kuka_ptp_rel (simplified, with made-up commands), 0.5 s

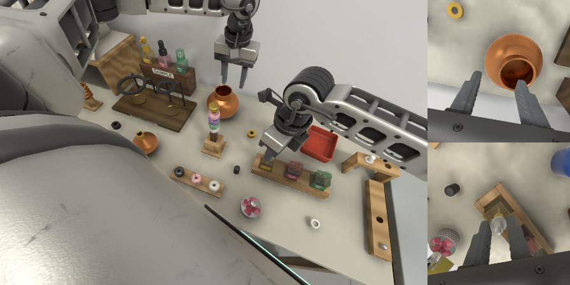R joints 72 5 -87 92 -108 91 7, 373 56 95, 0 0 -100, 98 -18 0, 22. L joints 92 48 -101 86 -88 81 -128, 500 269 143, 0 0 -100, -24 97 0, 46. Torso joints 391. Base. Head 37 57. Camera 96 42 501, 43 33 -84, 60 -80 0

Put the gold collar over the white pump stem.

R: PTP_REL {A1 3.31, A2 3.60, A3 3.26, A4 5.48, A5 3.93, A6 3.78, A7 1.10}
L: PTP_REL {A1 -0.52, A2 -0.64, A3 -0.13, A4 1.11, A5 -0.54, A6 -0.55, A7 6.82}
